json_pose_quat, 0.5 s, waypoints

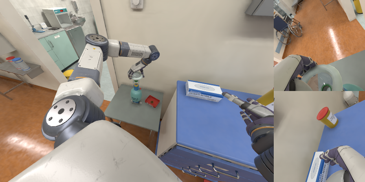R 499 -47 1275, 64 75 -19, 68 -66 -33, 96, tips 15 -12 123, 21 106 124, 4 106 125, -13 107 122, -28 104 102. L 499 479 1074, 0 0 -100, 72 -70 0, 90, tips 14 11 123, 21 -95 124, 4 -92 125, -13 -93 122, -28 -88 109. Base. Head 46 48. Camera 105 57 1530, 46 49 -74, 72 -69 0
{"right": {"position": [0.499, -0.047, 1.275], "rotation": [0.361, -0.744, -0.199, -0.525], "gripper": 0.096, "thumb": [0.015, -0.012, 0.123], "index": [0.021, 0.106, 0.124], "middle": [0.004, 0.106, 0.125], "ring": [-0.013, 0.107, 0.122], "little": [-0.028, 0.104, 0.102]}, "left": {"position": [0.499, 0.479, 1.074], "rotation": [0.000, -0.921, -0.389, 0.000], "gripper": 0.090, "thumb": [0.014, 0.011, 0.123], "index": [0.021, -0.095, 0.124], "middle": [0.004, -0.092, 0.125], "ring": [-0.013, -0.093, 0.122], "little": [-0.028, -0.088, 0.109]}, "base": [0.000, 0.000, 0.000], "head": [0.810, 0.832]}

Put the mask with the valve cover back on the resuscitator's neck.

{"left": {"position": [0.499, 0.481, 1.063], "rotation": [-0.009, -0.921, -0.388, -0.006], "gripper": 0.074, "thumb": [0.013, -0.019, 0.127], "index": [0.021, -0.080, 0.126], "middle": [0.004, -0.082, 0.125], "ring": [-0.012, -0.088, 0.122], "little": [-0.027, -0.086, 0.110]}, "head": [0.807, 0.830]}
